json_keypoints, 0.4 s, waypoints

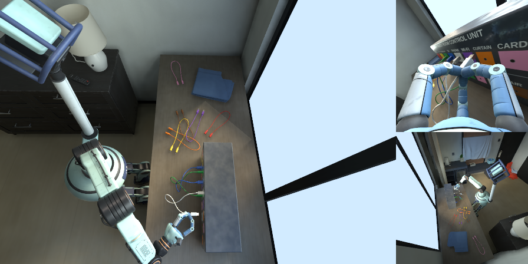R 393 -357 189, 81 58 -2, 29 -43 -85, 1, tips 0 -9 133, 6 3 129, -7 7 133. Base. Camera 369 -411 1208, 13 43 -89, 98 -20 5
{"arm": {"points": [295.2, -426.5, 191.1, 389.7, -352.2, 198.2, 395.9, -361.3, 180.3], "thumb": [0.0, -8.9, 132.8], "index": [6.0, 3.2, 129.1], "middle": [-7.0, 6.8, 133.4]}, "base": [0.0, 0.0, 0.000]}

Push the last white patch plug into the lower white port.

{"arm": {"points": [296.4, -428.0, 103.6, 392.8, -356.3, 111.4, 398.3, -364.5, 94.1], "thumb": [0.0, -2.1, 128.1], "index": [2.1, 1.1, 126.2], "middle": [1.9, -1.2, 125.7]}, "base": [0.2, -0.1, 0.000]}
